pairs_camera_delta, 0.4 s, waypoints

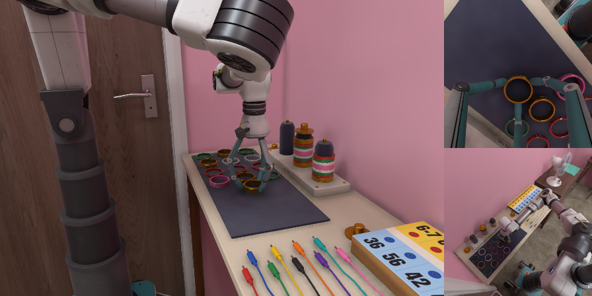R 89 102 903, 3 95 32, -50 -26 83, 53, tips 0 -32 199, 28 17 199, -29 17 199. Base. Camera 416, -4 -95 -32

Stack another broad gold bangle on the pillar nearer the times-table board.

position x=+44 y=-80 z=-21 grip=-15 thumb thumb_x=+0 thumb_y=+12 thumb_z=-2 index index_x=-16 index_y=-10 index_z=-4 middle middle_x=+15 middle_y=-9 middle_z=-4 | base forward=+0 left=+0 turn_left=+0.0
